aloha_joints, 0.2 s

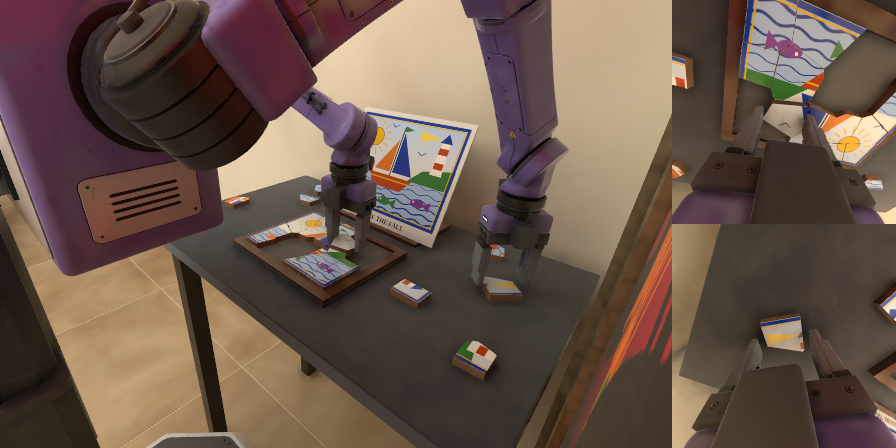R joints 129 17 -9 94 4 -39 133, 506 -388 829, 0 0 -100, -69 72 0, 69. L joints 98 -7 66 83 -56 -79 -67, 403 -125 841, 0 0 -100, -8 100 0, 57. Torso joints 731. Base. Camera -75 -531 1179, 66 60 -44, 68 -73 2
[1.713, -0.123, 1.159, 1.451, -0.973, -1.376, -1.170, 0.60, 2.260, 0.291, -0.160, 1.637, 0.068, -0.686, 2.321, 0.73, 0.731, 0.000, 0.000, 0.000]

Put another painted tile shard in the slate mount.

[1.709, -0.122, 1.154, 1.454, -0.979, -1.370, -1.171, 0.53, 2.241, 0.294, -0.157, 1.629, 0.067, -0.674, 2.316, 0.73, 0.731, 0.000, 0.000, 0.000]
